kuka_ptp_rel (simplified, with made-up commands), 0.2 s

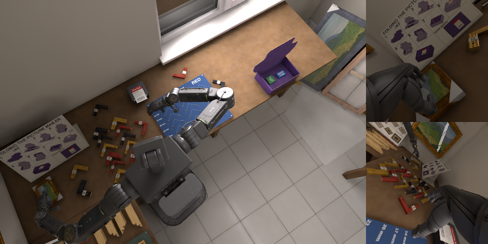R joints 25 80 -50 124 101 -32 -43, 387 -216 931, 9 19 -98, 42 89 21, 74, tips 13 -4 104, 18 83 106, 3 83 105, -11 83 103, -23 81 89. L joints -1 66 -16 54 135 -35 -76, 431 606 802, 19 -5 -98, -97 13 -20, 20, tips 13 -16 90, 14 -61 91, 5 -37 62, -8 -34 55, -18 -33 49. Torso joints 768. Base. Camera -162 30 2444, 25 -21 -95, -66 -75 -1

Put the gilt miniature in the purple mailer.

R: GRIP(73.5)
L: PTP_REL {A1 0.41, A2 -0.31, A3 0.01, A4 -0.49, A5 -0.30, A6 -0.28, A7 -0.13}
L: GRIP(23.6)
L: SET_thumb({thumb_x -0.1, thumb_y 0.0, thumb_z 0.2})
